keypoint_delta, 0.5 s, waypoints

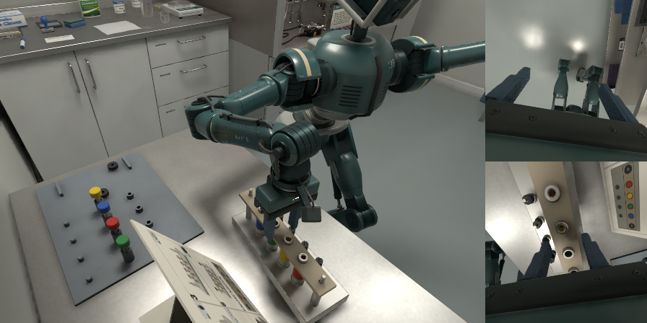R 90 483 382, 0 100 0, -87 0 -50, 49. L 642 316 662, 0 100 0, -94 0 -35, 110. Base. Camera 606, 2 63 77, 100 -3 0

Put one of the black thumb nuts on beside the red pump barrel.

R423484551503501491495500508 L500500500 B500500500
